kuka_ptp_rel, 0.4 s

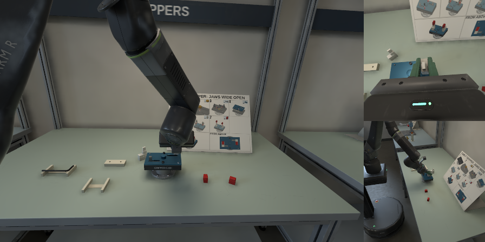R joints 37 41 93 83 30 69, 564 -258 107, 76 4 -65, 6 -100 1, 18. Torso joints 497. Base. Camera -1 -278 396, 95 0 -32, 1 -100 4

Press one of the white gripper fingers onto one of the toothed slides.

PTP_REL {A1 0.30, A2 1.18, A3 0.04, A4 1.93, A5 0.08, A6 -2.47}
GRIP(0.0)
